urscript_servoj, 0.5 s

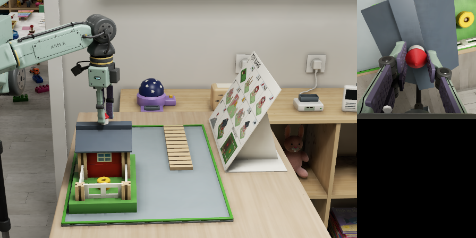R joints 87 108 -67 118 116 -101 40, 576 -150 203, 1 0 -100, -5 -100 0, 27. Torso joints 604. Base. Camera 971 -1671 815, -11 92 -37, 99 13 2
servoj([1.5158, 1.8793, -1.1680, 2.0589, 2.0330, -1.7578, 0.7051])
rq_move(197)
set_torso([0.604])
set_base([0.000, 0.000, 0.0000])

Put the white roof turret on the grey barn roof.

servoj([1.5128, 1.8771, -1.1735, 2.0558, 2.0352, -1.7600, 0.7042])
rq_move(128)
